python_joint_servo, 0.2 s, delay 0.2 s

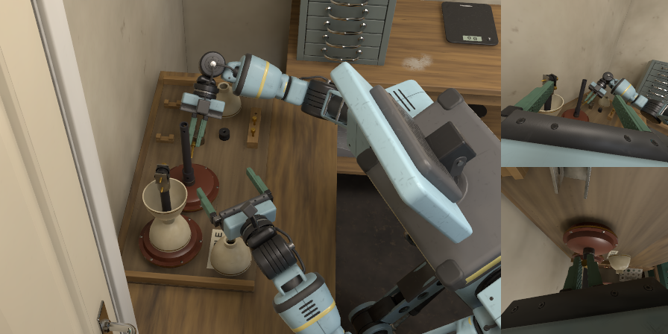R joints 26 59 36 78 -83 93 89, 431 -601 116, 48 55 -69, -86 43 -26, 11. L joints 84 -9 -52 91 -112 35 -20, 469 -272 323, 9 -100 3, -100 -9 -1, 110. Torso joints 336. Base. Camera 822 651 1523, -27 -60 -76, -92 40 1
right.servo_j([0.448, 1.021, 0.625, 1.359, -1.443, 1.631, 1.553])
right.gripper.move(0.011)
left.servo_j([1.459, -0.149, -0.913, 1.593, -1.961, 0.610, -0.353])
left.gripper.move(0.110)
torso.move(0.336)
base.move(0.000, 0.000, 0.000)

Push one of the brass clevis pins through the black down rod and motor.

right.servo_j([0.458, 0.988, 0.570, 1.362, -1.487, 1.570, 1.543])
right.gripper.move(0.000)
